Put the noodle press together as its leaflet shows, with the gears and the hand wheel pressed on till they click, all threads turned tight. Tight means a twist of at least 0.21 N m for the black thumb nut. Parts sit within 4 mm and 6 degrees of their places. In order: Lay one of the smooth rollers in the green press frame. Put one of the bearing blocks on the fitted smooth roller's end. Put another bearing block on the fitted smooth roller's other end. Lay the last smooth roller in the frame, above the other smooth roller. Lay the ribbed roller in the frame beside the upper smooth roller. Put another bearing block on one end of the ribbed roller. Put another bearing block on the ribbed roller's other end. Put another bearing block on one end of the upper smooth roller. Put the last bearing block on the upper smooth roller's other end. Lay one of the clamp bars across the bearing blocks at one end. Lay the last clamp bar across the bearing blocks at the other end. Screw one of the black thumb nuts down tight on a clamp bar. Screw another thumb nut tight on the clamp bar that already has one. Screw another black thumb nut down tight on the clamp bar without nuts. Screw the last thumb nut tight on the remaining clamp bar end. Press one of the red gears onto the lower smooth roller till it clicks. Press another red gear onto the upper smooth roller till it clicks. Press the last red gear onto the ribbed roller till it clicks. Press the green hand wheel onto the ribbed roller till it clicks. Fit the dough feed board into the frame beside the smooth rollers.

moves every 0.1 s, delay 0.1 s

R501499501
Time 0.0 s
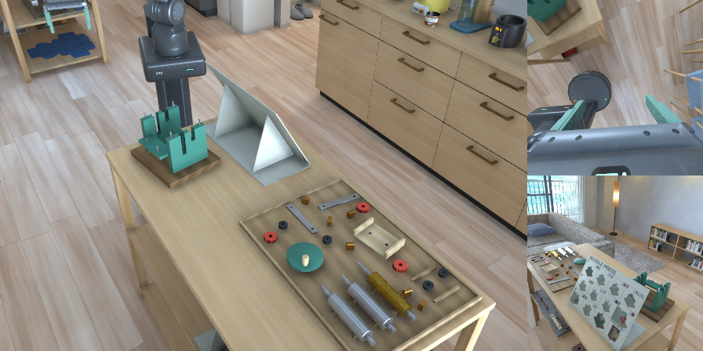C539 R335678672500600500404500472110e390588739

B500502499
B499505495
B499511490
B498517484
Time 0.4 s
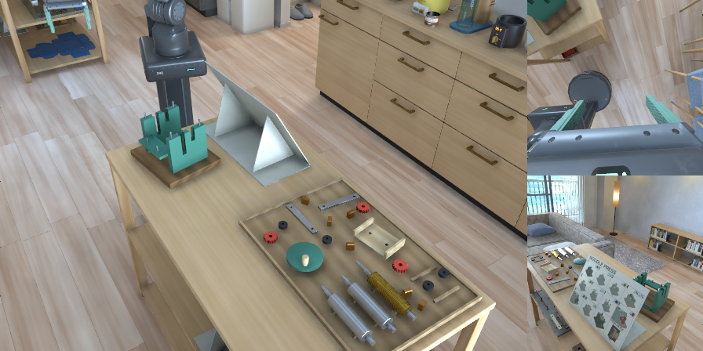C539 R335678673500600500404500473110e391588740

B497523479
B497528474
B497533470
R501500500 B496538465
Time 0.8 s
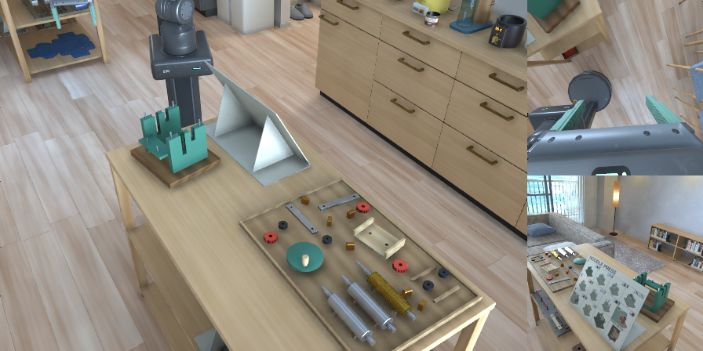C539 R338678681500600500402500479110e397588744

B496543461
B496547457
B496551453
B496556449
